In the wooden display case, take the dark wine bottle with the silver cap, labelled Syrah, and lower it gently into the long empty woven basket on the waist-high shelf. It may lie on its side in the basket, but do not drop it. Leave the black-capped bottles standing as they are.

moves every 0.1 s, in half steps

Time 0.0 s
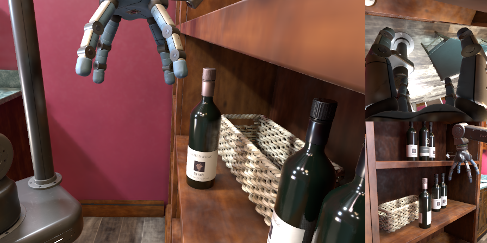C519 R481515352504596473441481422150t500414647i586500647m500586647r414500647e394488356

hold
R499498499497506500500t500506500i494500500m500494500r506500500
R497498497494516500500t500512500i489500500m500489500r511500500
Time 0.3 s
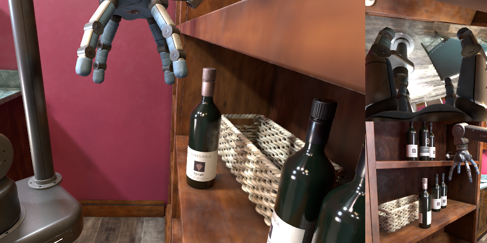C519 R481515352504596473440481422150t500415647i584500647m500584647r416500647e394488356

R496496498490528498500i489500500m500489500r511500500
R494496497487538495500t500508500
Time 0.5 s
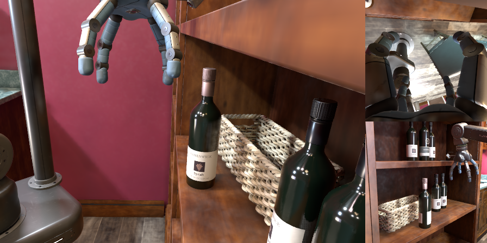C519 R481514352503596471435480427135t500425647i576500647m500576647r424500647e394487358

R493496498485546493500t500506502i487500503m500487503r513500503
R492498500482554490500t500496500i499500500m500499500r501500500
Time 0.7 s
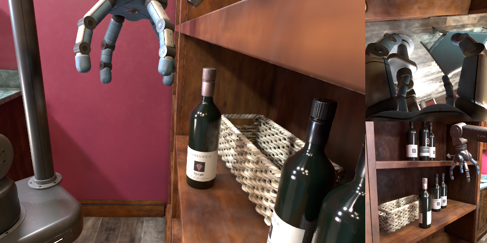C519 R480514351501594467427478436128t500428647i572500647m500572647r428500647e395486361

R491500503479558487500t500499499i499500499m500499499r501500499
R490502507478562483500t500500498
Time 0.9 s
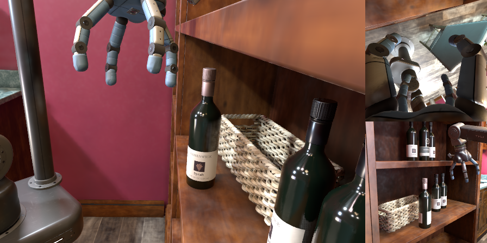C519 R480514351498592462417477449129t500425647i570500648m500570648r430500648e395486364

R491506511478562480500t500507500i492500500m500492500r508500500
R493510515478562477500t500522501i469500500m500469500r531500500
